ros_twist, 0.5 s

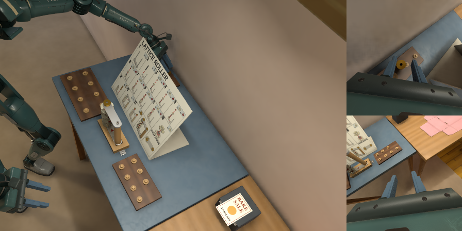R 540 -256 217, 61 35 -71, 50 -87 0, 39. L 616 566 57, 70 -12 -70, -1 -99 16, 38. Base. Camera 904 -462 1131, -12 58 -81, 92 37 13

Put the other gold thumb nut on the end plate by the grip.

right_twist: {linear: {x: 0.000, y: 0.000, z: 0.000}, angular: {x: 0.00, y: 0.00, z: 0.00}}
right_gripper: {position: 0.039}
left_twist: {linear: {x: 0.000, y: 0.003, z: -0.043}, angular: {x: 0.00, y: 0.00, z: 0.00}}
left_gripper: {position: 0.038}
cmd_vel: {linear: {x: 0.000, y: 0.000}, angular: {z: 0.000}}
